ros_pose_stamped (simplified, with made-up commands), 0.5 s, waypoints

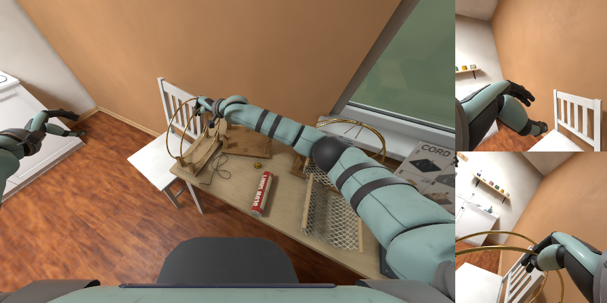R 592 123 1048, 22 53 -82, 71 49 51, 0, tips 12 51 98, 18 35 103, 4 32 100. L 440 442 1130, 62 -35 -70, -74 -56 -37, 44, tips 12 -11 105, 18 -68 105, 3 -67 106. Base. Head 0 50. Camera 92 2 1456, 61 0 -80, 0 -100 0
right_pose: {position: {x: 0.5921, y: 0.1233, z: 1.0482}, orientation: {x: -0.408, y: -0.862, z: -0.301, w: 0.017}}
right_gripper: {position: 0.0000}
right_thumb: {thumb_x: 0.0116, thumb_y: 0.0514, thumb_z: 0.0980}
right_index: {index_x: 0.0175, index_y: 0.0353, index_z: 0.1026}
right_middle: {middle_x: 0.0042, middle_y: 0.0317, middle_z: 0.1004}
left_pose: {position: {x: 0.4400, y: 0.4423, z: 1.1302}, orientation: {x: -0.795, y: 0.466, z: -0.388, w: 0.005}}
left_gripper: {position: 0.0440}
left_thumb: {thumb_x: 0.0123, thumb_y: -0.0110, thumb_z: 0.1047}
left_index: {index_x: 0.0178, index_y: -0.0678, index_z: 0.1051}
left_middle: {middle_x: 0.0030, middle_y: -0.0673, middle_z: 0.1058}
base: {forward: 0.0000, left: 0.0000, turn_left: 0.000}
head: {pan: 0.000, tilt: 0.873}

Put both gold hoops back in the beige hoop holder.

right_pose: {position: {x: 0.5920, y: 0.1233, z: 1.0488}, orientation: {x: -0.408, y: -0.862, z: -0.301, w: 0.017}}
right_gripper: {position: 0.0314}
right_thumb: {thumb_x: 0.0126, thumb_y: 0.0171, thumb_z: 0.1049}
right_index: {index_x: 0.0183, index_y: 0.0595, index_z: 0.1055}
right_middle: {middle_x: 0.0027, middle_y: 0.0628, middle_z: 0.1057}
left_pose: {position: {x: 0.4399, y: 0.4423, z: 1.1302}, orientation: {x: -0.795, y: 0.466, z: -0.388, w: 0.005}}
left_gripper: {position: 0.0443}
left_thumb: {thumb_x: 0.0129, thumb_y: -0.0103, thumb_z: 0.1045}
left_index: {index_x: 0.0177, index_y: -0.0681, index_z: 0.1056}
left_middle: {middle_x: 0.0031, middle_y: -0.0667, middle_z: 0.1054}
